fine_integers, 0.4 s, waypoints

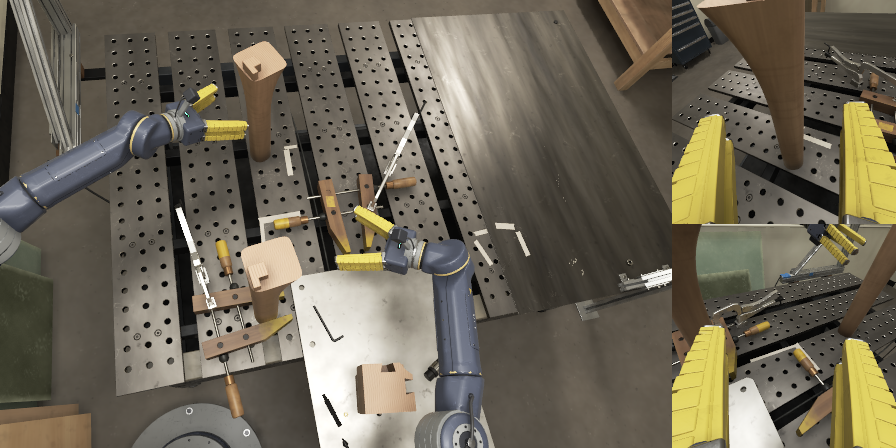R 732 -161 279, -3 95 -31, 100 3 0, 104. L 920 227 281, 83 -44 -34, -47 -88 0, 104. Camera 343 -154 1198, 41 3 -91, 37 -92 14
73159,-16100,27879,-14099,-14572,-10181,10388,92020,22718,28062,22989,-5723,16091,10418

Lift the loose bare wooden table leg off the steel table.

73136,-16124,27875,-14101,-14574,-10182,10367,93253,22065,27932,22969,-5792,16066,10398
